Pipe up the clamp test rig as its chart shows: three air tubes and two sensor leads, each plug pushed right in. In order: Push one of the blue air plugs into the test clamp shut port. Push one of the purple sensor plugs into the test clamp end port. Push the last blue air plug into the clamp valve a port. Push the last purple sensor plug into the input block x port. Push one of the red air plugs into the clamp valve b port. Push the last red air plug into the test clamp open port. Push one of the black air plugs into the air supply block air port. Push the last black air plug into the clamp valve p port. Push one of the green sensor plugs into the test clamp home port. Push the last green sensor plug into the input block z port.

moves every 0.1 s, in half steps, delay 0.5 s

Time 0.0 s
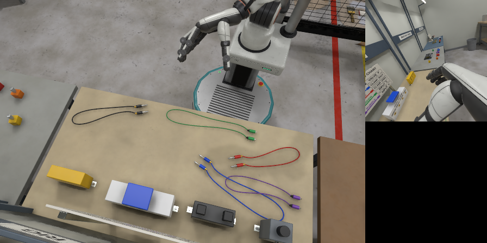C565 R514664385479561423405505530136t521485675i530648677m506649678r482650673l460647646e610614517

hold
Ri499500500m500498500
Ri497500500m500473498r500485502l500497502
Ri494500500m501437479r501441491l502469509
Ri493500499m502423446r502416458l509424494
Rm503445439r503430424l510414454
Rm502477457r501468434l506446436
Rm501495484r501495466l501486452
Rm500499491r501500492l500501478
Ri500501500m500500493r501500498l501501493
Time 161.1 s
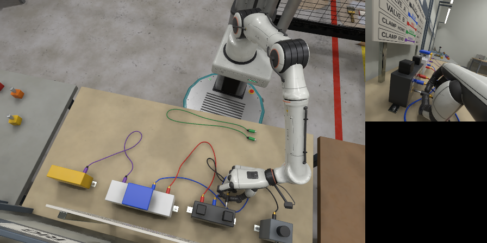C565 R540756282458584466410466526000t525553654i526582656m509565588r486562579l468560571e582653381

hold
hold
R497498496
R497498489
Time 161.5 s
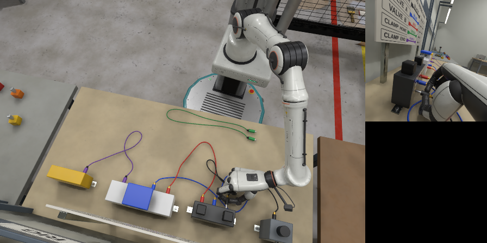C565 R539756280458584466410466526000t525553654i526582656m509565588r486562579l468560571e582654381

R495496484t503511495i501489495m500499501l501499501
R493498483t503509496i501491496
R496500491t501503499i501497499m500501500l500500501
R499498502t500499500i501500500m500501499l500501500
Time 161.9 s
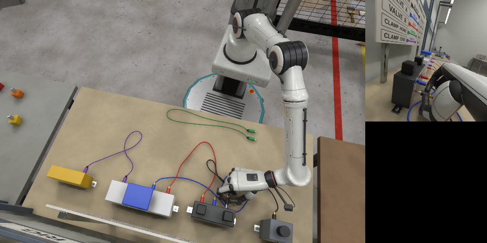C565 R539756280458584466410466526000t525553654i526582656m509565588r486562579l468560571e582654381

R500500509500498500500t500499500i500501500
R500502518502496501500t500498500i500502500
R501504523503496499500t500498500i500502500
R501502523501496498500t500495500i500505500m500499503r500499502l500499501
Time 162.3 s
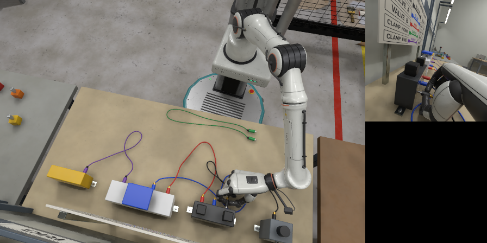C565 R539756278458584466410466526000t525553653i526582656m509564589r486562579l469559572e581657380

R502498514t500494501i499505500m500499508l500499504
Rt500496501i499503500m500500509r500497508l501498506
Rm500500508r500498505l502497508
Rt500505500i500497500m500498510r500497512l502497509
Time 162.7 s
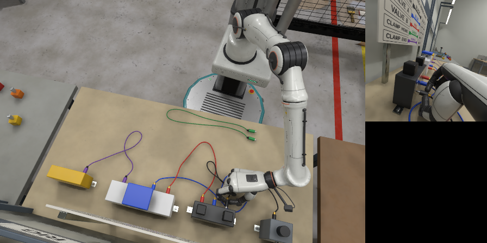C565 R539756280459584466409465524003t525550654i526584656m509565588r486562579l468560572e582655381

Rt500507500i500495500
Rt500505500
Rt500503500i501495500
Ri501495500
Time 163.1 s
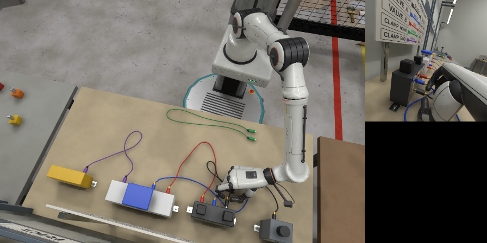C565 R539756282460585465409466523010t525545655i525589656m509564596r486559584l468558577e582652382

Rt500502500i501495500
Rt500503500i499500500
Rt500504500
Rt500504500
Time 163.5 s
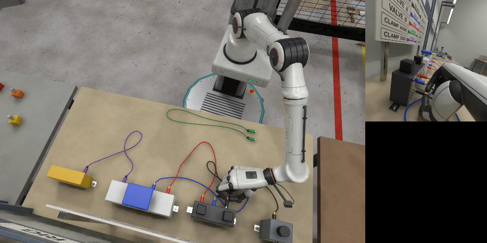C565 R539756282460585465409466523001t525551655i525584657m509562605r486557594l470556584e582652382

Rt500505500
Rt501503498i501495498r500500499
Rt501509494i502489494m500500496r500500496l500500497
Rt502515491i503483491m500499495l501500496
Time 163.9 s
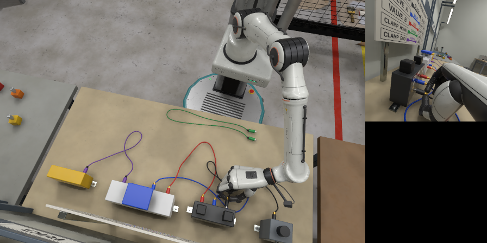C565 R539756282460585465409466523000t524552655i526582657m509562605r486557594l470556584e582652382

Rr500500496l501501496
R499498502t501511495i502489495m500500495r500500496l501501496
R497498494t502512494i503488494m500500495r500500496
R495498484t502515493i503485493r500501496l500501497
R494496477500498500500t503517491i503483491m500500496r500501496l500501497
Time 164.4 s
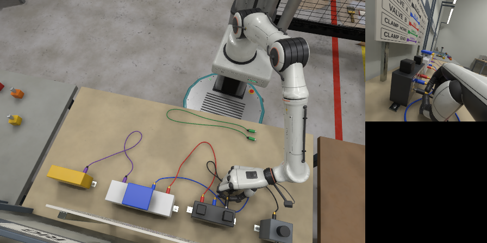C565 R539756282460585465409466523000t525555654i526581656m509562604r486557593l470556584e582652382

R492496469t503519490i503481489m500500496r499501496l500501497
R490496468t504521488i504479487m500500496r499501496l500501497
R492496471t504522488i505478487m500501497l500501497
R494494477m500502498r500502498
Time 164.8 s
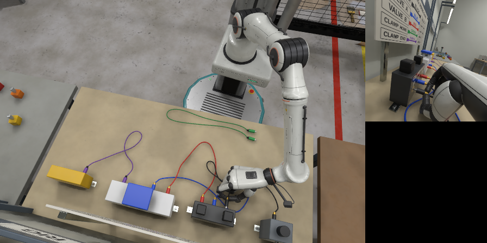C565 R539757282460585466409466523000t524556654i526580656m509562597r486557587l470557578e582652382

R494494477m500502498r500502498
Rl500501499
Rr499502499
Rt505521489
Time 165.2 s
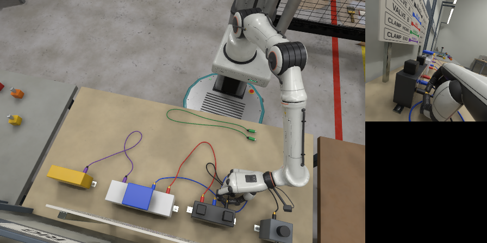C565 R538757278459585466409466523000t524556653i526580655m510561592r486558582l469558575e581655380

R496494491t504513493i503486492m500499503r500500502l501499502
R499496502t502498499i500500498m500498510r500499505l502497507
R501496503t501487501i499510501m499499510r500497512l502495509
R499496502t500485502i498512501m499500507l501497509
Rt500487502i498511502m500500503
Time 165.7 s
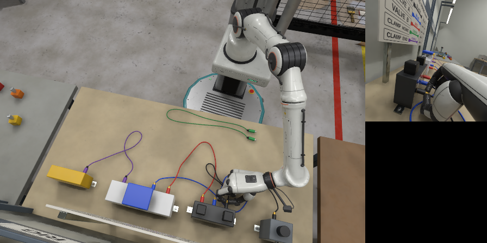C565 R538757278459584465409466524000t523557653i526580655m509564589r486561580l469560572e581656380

Rt500495501i499504501m500500503r500500503
Rt500500501i500499500m500500503r500499502l500500502
R500496504t500502500m500500505
R502488517m500500503
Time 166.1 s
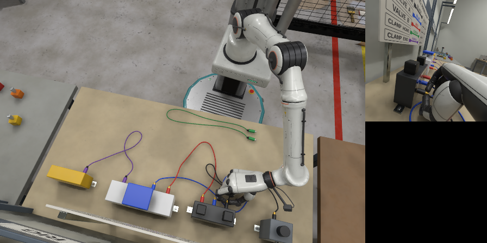C565 R539757278460584465409466523003t524549653i525586655m509562599r486558588l470555580e581654380

R506476532m500500502
R510466546
R512462551
R509466548
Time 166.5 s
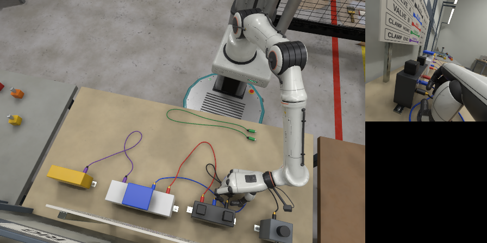C565 R538756278460585465409466522015t524541655i524592656m509562603r486557593l470555584e581654381

R507476535
R503486520
hold
hold
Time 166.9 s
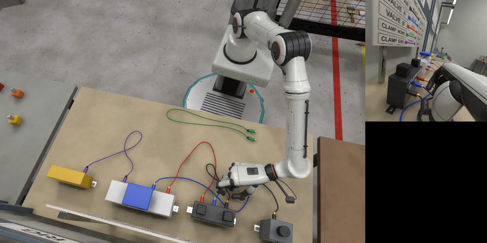C565 R540751286460585465409466522013t524542654i524592656m509561605r486557594l469555585e582647384

hold
hold
B501495500
B502487500
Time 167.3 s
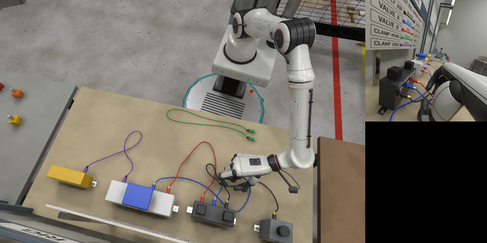C565 R542747292460585465409466522013t524542654i524592656m509561605r486557594l469555585e582639390

B503479500
B503470500
B504463500
B505456501
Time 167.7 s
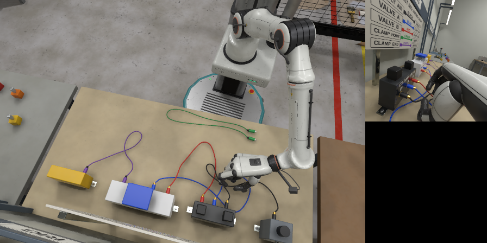C565 R542747292460585465409466522013t524542654i524592656m509561605r486557594l469555585e582640389

B507449501
B507444500
B507439500
B508435500
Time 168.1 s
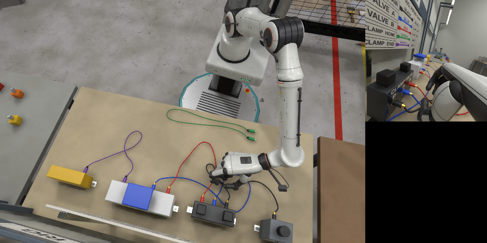C565 R531747294460585466409466522013t524542654i524592656m509561605r486557594l469555585e574640391

B509432500
B509432500
B508432501
B508433501
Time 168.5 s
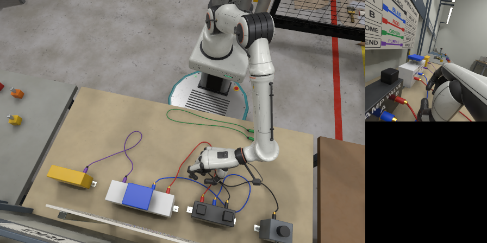C565 R509747299460585465409466522013t524542654i524592656m509561605r486557594l469555585e553640397

B508435500
B508437500
B507440500
B507446501
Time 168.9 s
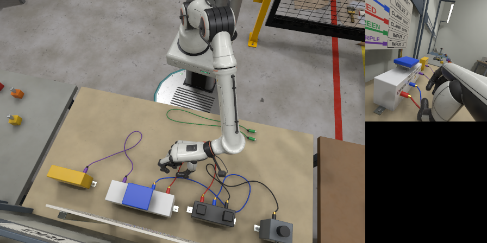C565 R480747306460585465409466522013t524542654i524592656m509561605r486557594l469555585e524640403

B506454500
B505460500
B504467500
B503475500
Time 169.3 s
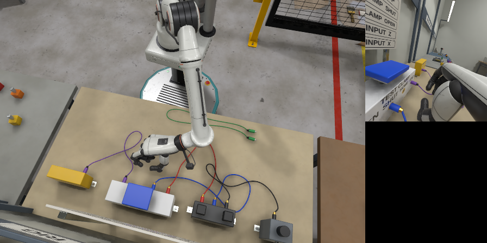C565 R452747313460585465409466522013t524542654i524592656m509561605r486557594l469555585e496640410

B502484500
B501493500
hold
hold
